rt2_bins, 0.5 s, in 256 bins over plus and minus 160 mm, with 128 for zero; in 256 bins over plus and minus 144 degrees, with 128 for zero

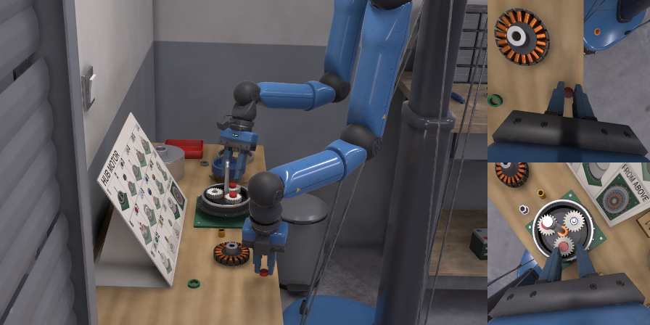R 417 52 99, 16 33 -93, 90 -44 0, 30. L 340 417 38, -4 -20 -98, -98 22 0, 20. Base. Camera 434 1633 838, -3 -91 -41, -100 2 3

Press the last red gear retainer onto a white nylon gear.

0 143 39 132 124 129 140 174 181 55 156 129 128 107 255 128 128 128
